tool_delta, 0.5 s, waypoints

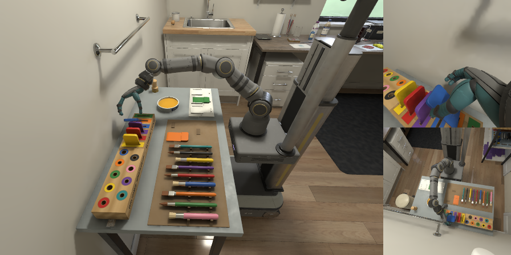R -250 450 604, 8 75 -66, -99 1 -12, 67, tips 12 -1 105, 20 78 106, 5 79 106. Base. Camera 577, 1 66 75, 100 -1 0

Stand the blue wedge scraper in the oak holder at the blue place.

R497500529498489501500t500500500i500500500m500500500 B500500500
